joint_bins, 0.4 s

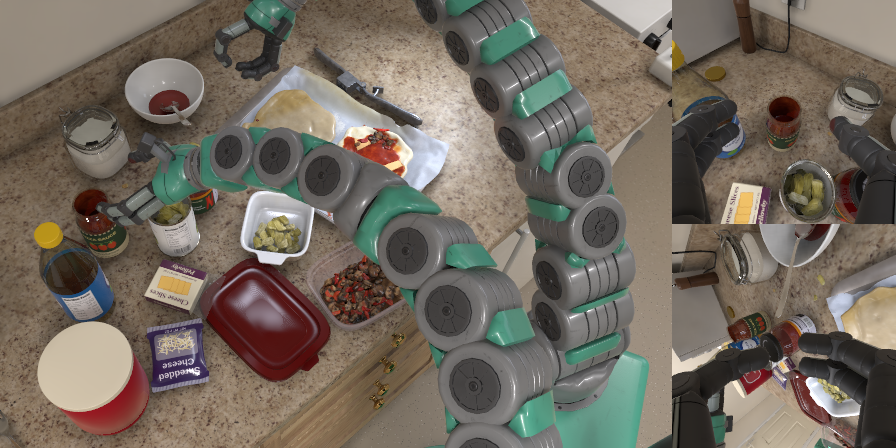R joints 46 15 -7 11 57 31 95, 735 -393 187, 40 62 -68, -47 -49 -73, 23, tips 0 -21 129, 12 19 130, -12 20 131. L joints -7 9 -25 16 -7 13 154, 765 -100 213, 84 15 -53, 17 -98 0, 83, tips 0 51 145, 12 -50 147, -12 -50 147. Camera 280 338 1071, 17 -50 -85, -92 -38 4

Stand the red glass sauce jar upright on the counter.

128 128 128 128 128 128 128 47 128 128 128 128 128 128 128 128 128 124 126 131 127 130 131 120 169 128 128 128 128 128 128 128 128 128
